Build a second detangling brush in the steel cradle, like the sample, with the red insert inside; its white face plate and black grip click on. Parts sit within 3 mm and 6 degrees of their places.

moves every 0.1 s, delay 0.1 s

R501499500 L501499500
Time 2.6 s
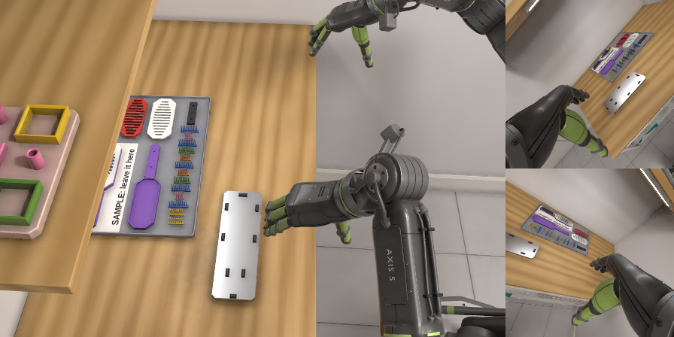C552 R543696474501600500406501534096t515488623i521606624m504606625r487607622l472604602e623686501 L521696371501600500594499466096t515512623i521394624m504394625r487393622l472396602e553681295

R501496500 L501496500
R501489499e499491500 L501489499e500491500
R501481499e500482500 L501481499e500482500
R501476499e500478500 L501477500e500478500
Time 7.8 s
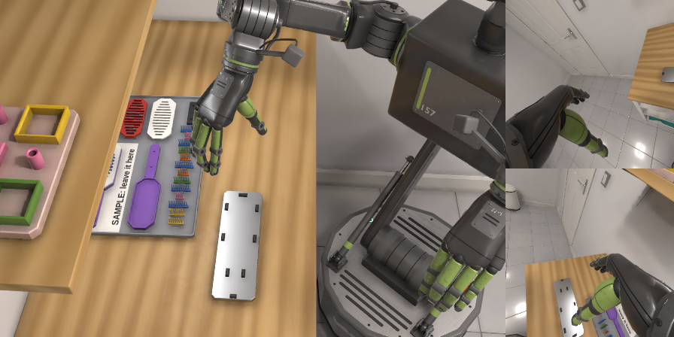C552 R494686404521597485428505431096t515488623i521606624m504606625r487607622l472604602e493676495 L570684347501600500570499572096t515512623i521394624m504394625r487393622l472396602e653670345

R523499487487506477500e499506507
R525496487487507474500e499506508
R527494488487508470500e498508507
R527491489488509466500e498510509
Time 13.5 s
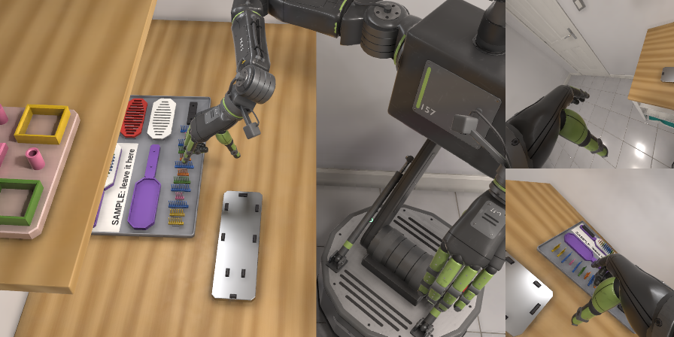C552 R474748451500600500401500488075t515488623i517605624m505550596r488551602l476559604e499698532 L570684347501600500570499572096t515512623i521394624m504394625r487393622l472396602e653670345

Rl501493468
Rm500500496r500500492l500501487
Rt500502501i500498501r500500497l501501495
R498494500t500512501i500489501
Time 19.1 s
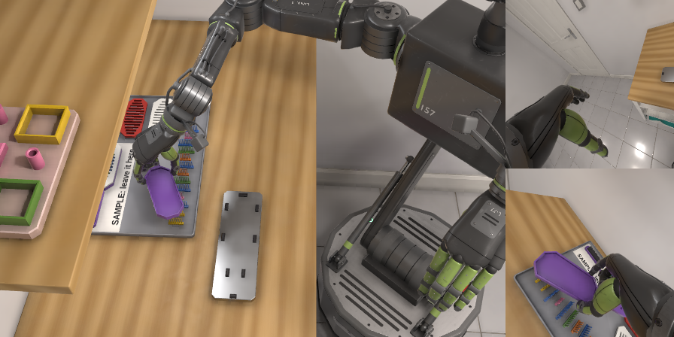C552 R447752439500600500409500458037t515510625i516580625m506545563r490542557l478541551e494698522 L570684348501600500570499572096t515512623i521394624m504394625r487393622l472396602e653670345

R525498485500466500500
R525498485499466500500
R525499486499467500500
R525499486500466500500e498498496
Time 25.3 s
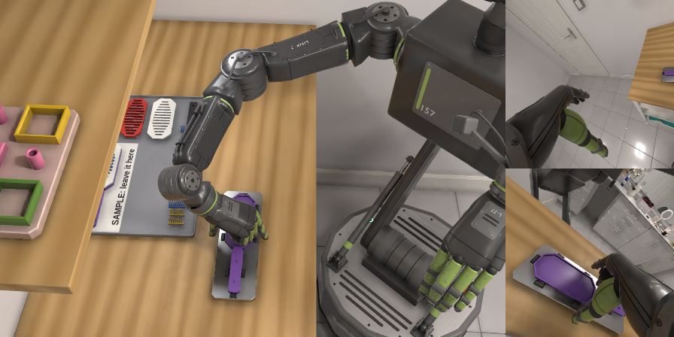C552 R491761409500600500600500493064t515493624i515601625m506543574r490540566l479539559e494708475 L570684347501600501570499572096t515512623i521394624m504394625r487393622l472396602e653670345

R490472517500512500500t500514490i500491498
R485479523500521500500t500511486i500490489
R481488527500529500500t499505492i500489485
R478495531500532499500t500503494i500497492e498498550
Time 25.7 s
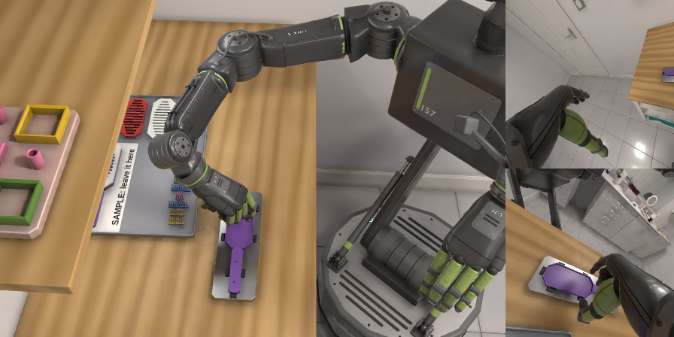C552 R485752416499600500595501469036t516512612i515584619m506543574r490540566l479539559e491703486 L570684347501600501570499572096t515512623i521394624m504394625r487393622l472396602e653670345

R477498533499532499500i500499496e501496551
R477499534499532500500t500504498i500499503
R477498534500533500500t500500499i500498497
R477498533500533500500
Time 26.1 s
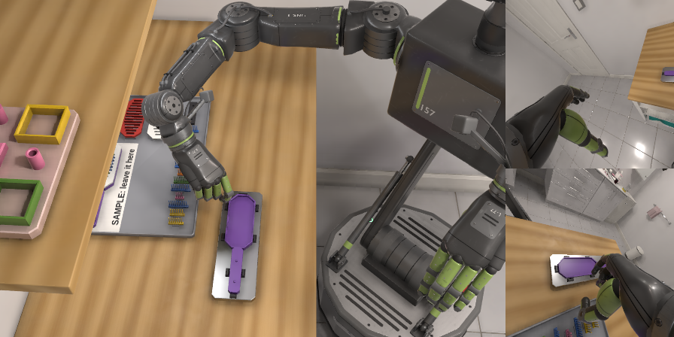C552 R474751431500600500569500427032t515515609i515581614m506543574r490540566l479539559e491702508 L570684347501600501570499572096t515512623i521394624m504394625r487393622l472396602e653670345

R477499533500532500500
R477499533500532500500
R477499533499532500500i500500499
R477499533499532500500
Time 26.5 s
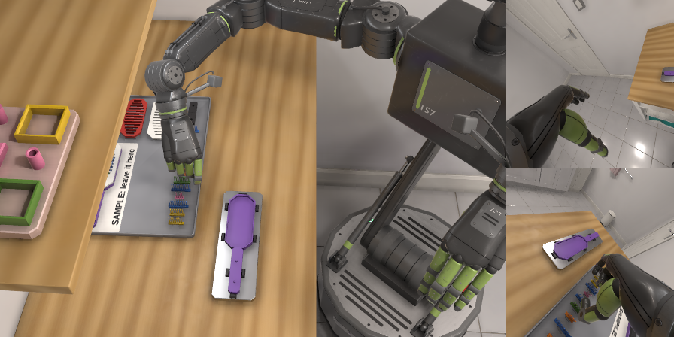C552 R463751445500600500525500403033t516514608i515580610m506543574r490540566l479539559e496701527 L570684347501600500570499572096t515512623i521394624m504394625r487393622l472396602e653670345

R477499533500532500500
R477499534500532500500
R477498533500532500500
R477498533500532500500
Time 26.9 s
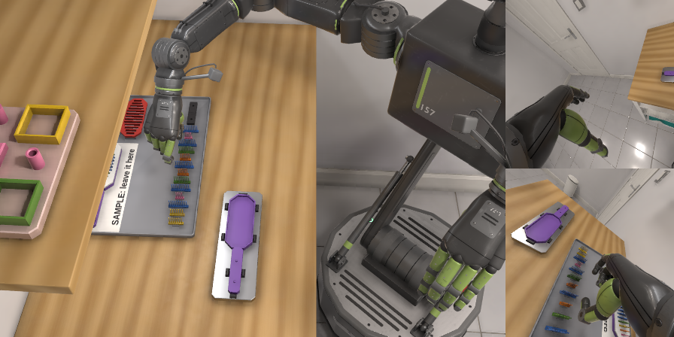C552 R452751460500600500476500403033t516514608i515580609m506543574r490540566l479539559e503699540 L570684348501600500570499572096t515512623i521394624m504394625r487393622l472396602e653670345

R477499533500533500500
R478499533500533500500
R478498533500532500500
R477498532500532501500
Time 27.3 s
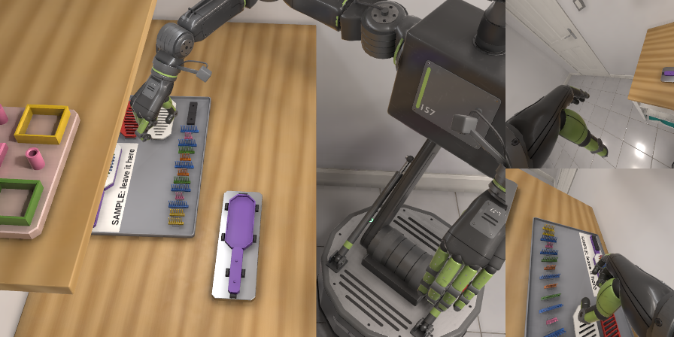C552 R441752474501600499433500426033t516514608i515580609m506543574r490540566l479539559e508697547 L570684348501600500570499572096t515512623i521394624m504394625r487393622l472396602e653670345

R477498533500533500500
R477499533500533500500
R478499532501533500500
R481502528501531500500
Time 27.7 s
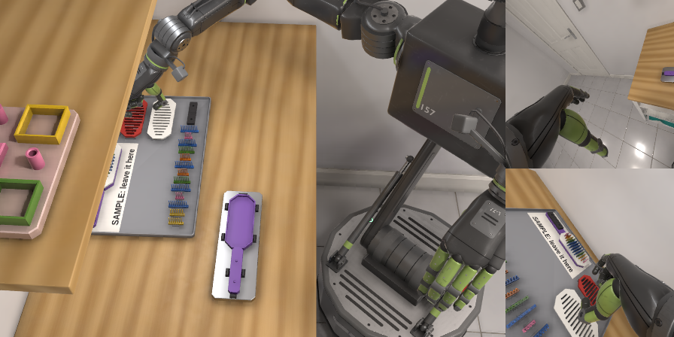C552 R430752489500600499405500468033t516514608i515580609m506543574r490540566l479539559e510697549 L570684348501600500570499572096t515512623i521394624m504394625r487393622l472396602e653670345

R483506524500528500500
R487513518500520500500
R492518513501511500500
R496518507
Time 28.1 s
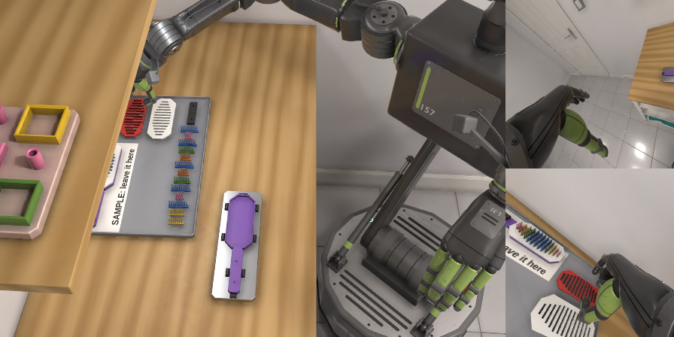C552 R423756498500600500400500503033t516514608i515580609m506543574r490540566l479539559e508698546 L570684347501600500570499572096t515512623i521394624m504394625r487393622l472396602e653670345

R499515503500501501500
R501507500
hold
hold
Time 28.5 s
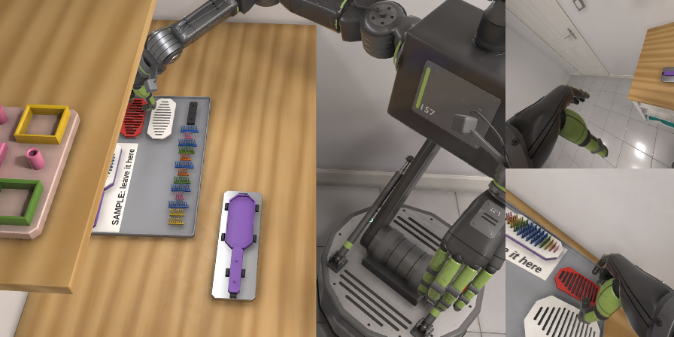C552 R422762500500600500400500505033t516514608i515580609m506543574r490540566l479539559e507699545 L570684348501600500570499572096t515512623i521394624m504394625r487393622l472396602e653670345

R501499500
R501499500
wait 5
R502498499
hold
hold
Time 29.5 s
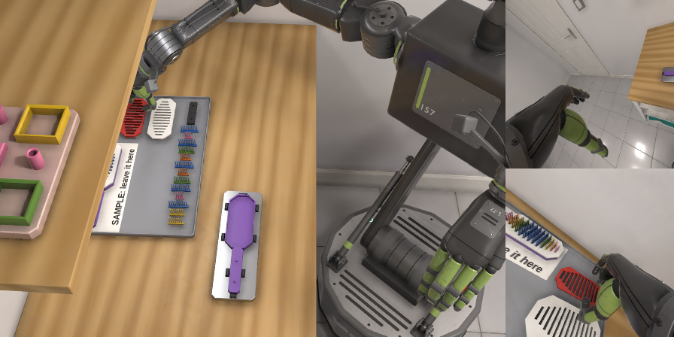C552 R422762499500600500400500505033t516514608i515580609m506543574r490540566l479539559e507699545 L570684348501600500570499572096t515512623i521394624m504394625r487393622l472396602e653670345

hold
R501498500
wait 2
R500507500
R499516500500499500500
R499517500
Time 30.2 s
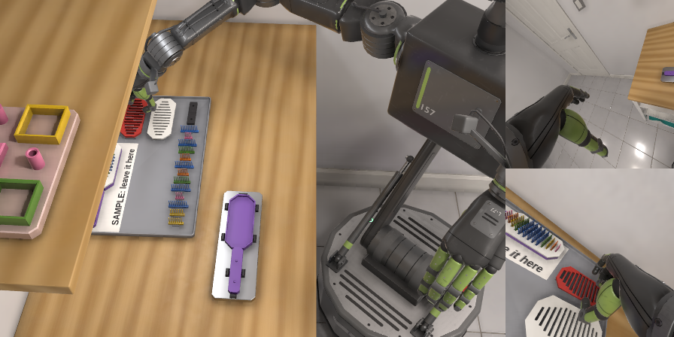C552 R422764499500600500400500505033t516514608i515580609m506543574r490540566l479539559e507699545 L570684348501600500570499572096t515512623i521394624m504394625r487393622l472396602e653670345

R500512500
R501505500
hold
R502499500
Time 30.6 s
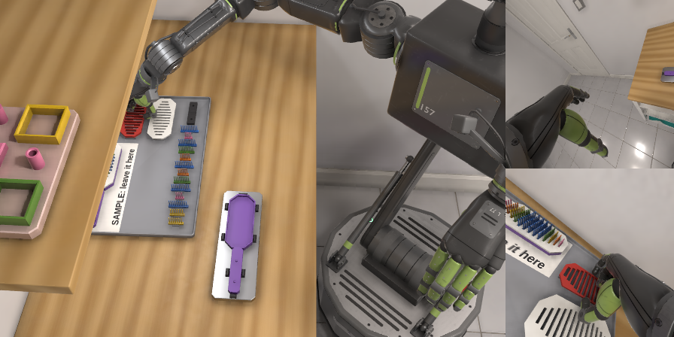C552 R421769499500600500400500504033t516514608i515580609m506543574r490540566l479539559e506700544 L570684348501600500570499572096t515512623i521394624m504394625r487393622l472396602e653670345

hold
Rt501505498i501495498
R501499500
R501500500
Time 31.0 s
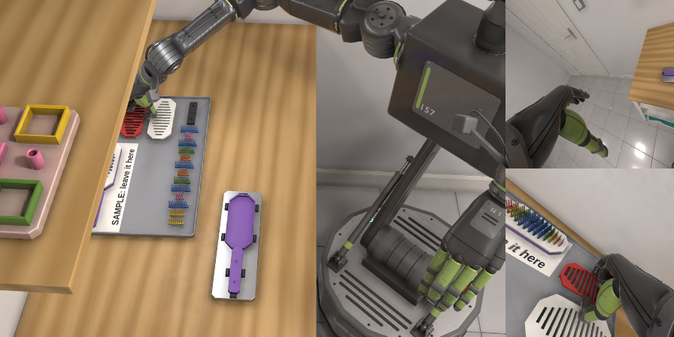C552 R421769499500600500400500504030t516516607i516578608m506543574r490540566l479539559e506700544 L570684347501600500570499572096t515512623i521394624m504394625r487393622l472396602e653670345

Rt499501500i500499500
Rt499503500i500496499m500500498r500500498l500501498
Rt499504500i500494499m500500497r500500497l501500497
Rt500506499i501493498m500500497r500500497l501500497
Ri501492498m500500497r500500497l501500497
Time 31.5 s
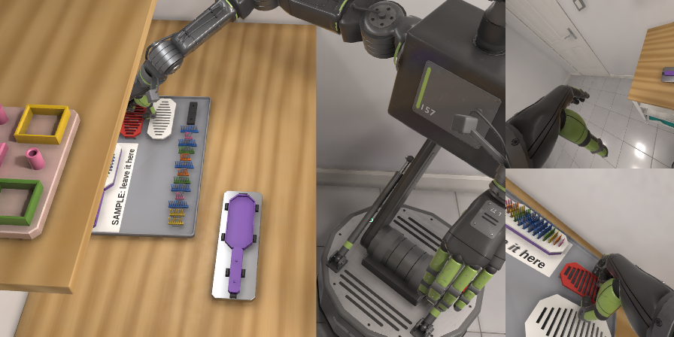C552 R421769499500600500400500504029t516516607i516578608m506543571r490540563l479539557e506700543 L570684347501600500570499572096t515512623i521394624m504394625r487393622l472396602e653670345

Rt500507499m500500497r500500497
R501499500m500500497r500500497l500500498
R501491500m500500497r500501497l500500498
R502480500
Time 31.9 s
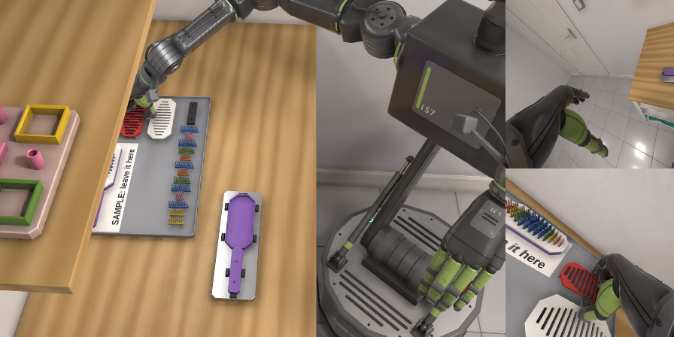C552 R421769499500600500400500504029t516516607i516578608m506543568r490540560l479539554e506700543 L570684348501600500570499572096t515512623i521394624m504394625r487393622l472396602e653670345

R505465497t500507498m500500497r500501497l500501498
R510457490
R520465475
R530478460m500501498r500501499l500501499
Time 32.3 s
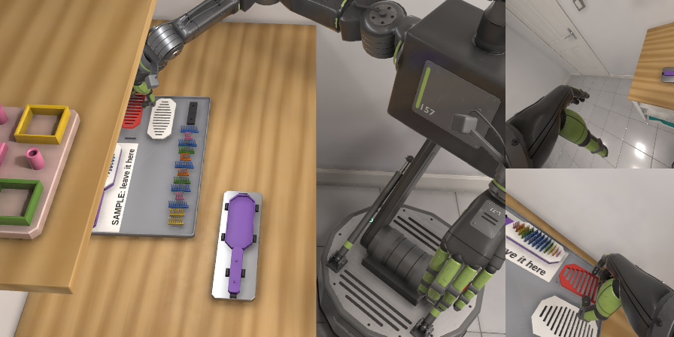C552 R424755496499600500400499504029t517517607i516578608m506543565r490541557l479540552e507698546 L570684348501600500570499572096t515512623i521394624m504394625r487393622l472396602e653670345

R535489453
R538497451500501499500
R538500450
R538499451
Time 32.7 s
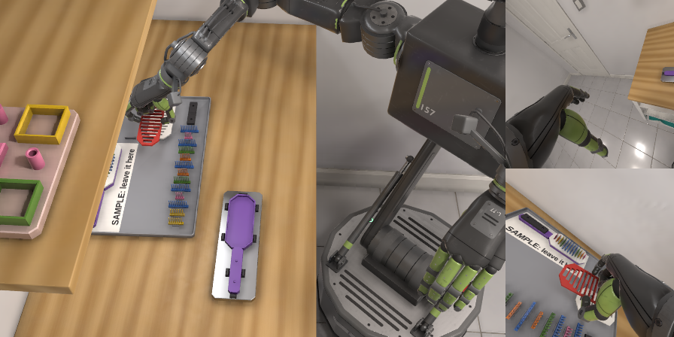C552 R440751476500600500400500505030t517517607i516578608m506544563r490542556l478541551e505699543 L570684347501600500570499572096t515512623i521394624m504394625r487393622l472396602e653670345

R538499451e484503475
R538499451e483504469
R538498451
R539499452
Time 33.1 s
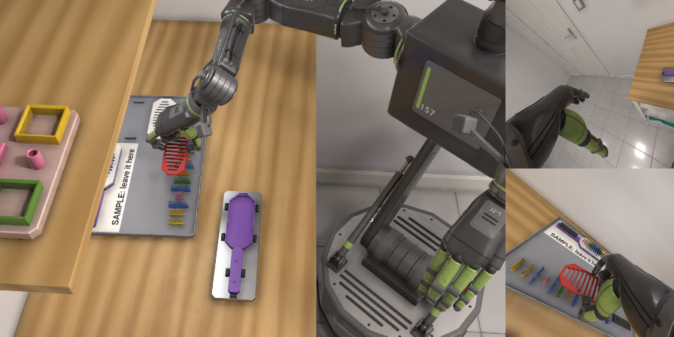C552 R456751454500600500400500505030t517517607i516578608m506544563r490542556l478541551e499701532 L570684347501600500570499572096t515512623i521394624m504394625r487393622l472396602e653670345

R538499451
R537499452
R537499452e490506448
R535501455500501500500e494505447
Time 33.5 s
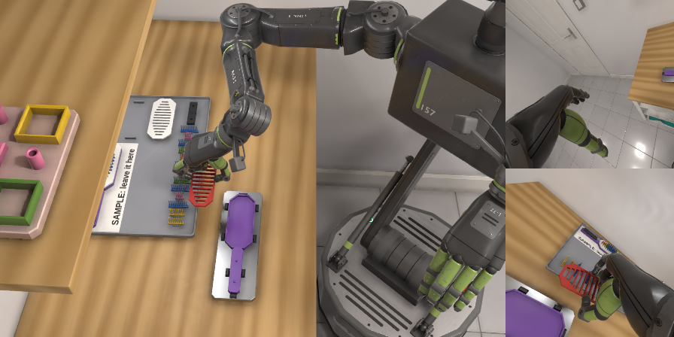C552 R473751433500600500400500505030t517517607i516578608m506544563r490542556l478541551e492706512 L570684347501600500570499572096t515512623i521394624m504394625r487393622l472396602e653670345

R528508465e498507458
R519517477
R510518489
R504514497
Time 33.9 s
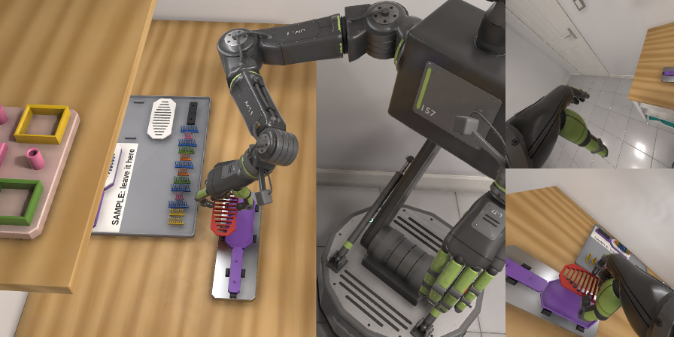C552 R484756420500600500400500506030t517517607i516578608m506544563r490542556l478541551e491709494 L570684347501600501570499572096t515512623i521394624m504394625r487393622l472396602e653670345

R501507500
hold
hold
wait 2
R500499501
